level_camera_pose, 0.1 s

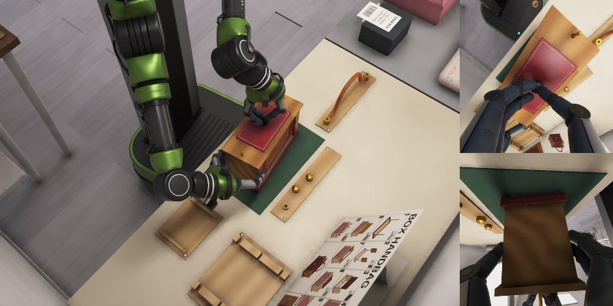R -16 1166 638, 43 59 69, -85 0 53, 95, tips 0 -56 146, 12 56 147, -12 56 147. L 41 1069 725, -2 100 0, 100 2 -3, 4, tips 0 11 146, 12 -10 146, -12 -10 146. Base. Camera 2039, -4 86 50, 100 4 0
R496792410543559569415500553095t500500500i500500500m500500500 L510767431498600500600502497004t500500500i500500500m500500500 B500500500

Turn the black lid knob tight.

R496792410543559569415500553080t500509501i500493501m500492501 L510768431499600500576501435004i500499501m500499500
